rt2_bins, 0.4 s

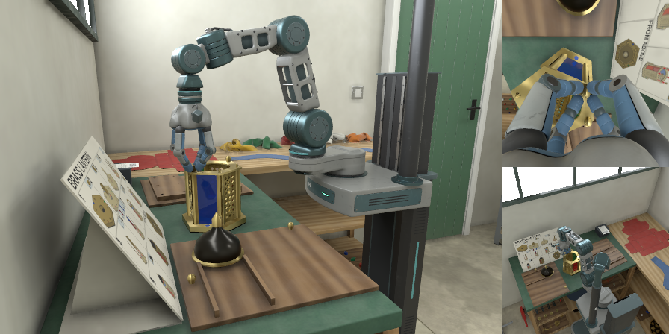R 573 110 182, 0 -1 -100, 72 -69 1, 15, tips 0 -17 156, 17 0 157, 0 17 156, -18 0 156. Base. Camera 693 1013 394, -28 -93 -24, -96 30 -1

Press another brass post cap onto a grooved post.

0 132 143 155 128 126 147 200 128 121 129 136 128 129 128 135 129 122 128 129 128 128 128
